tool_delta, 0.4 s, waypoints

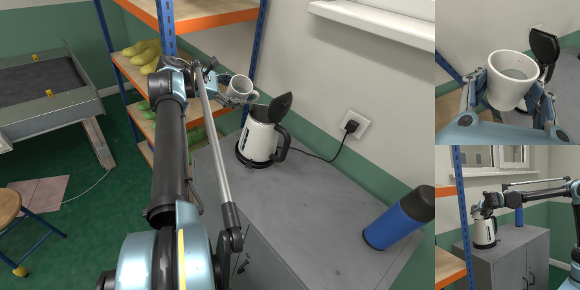R 90 427 679, 86 41 29, 13 38 -92, 76. Camera 704, 3 71 70, 100 -5 0

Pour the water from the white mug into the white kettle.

R513458561513492525489
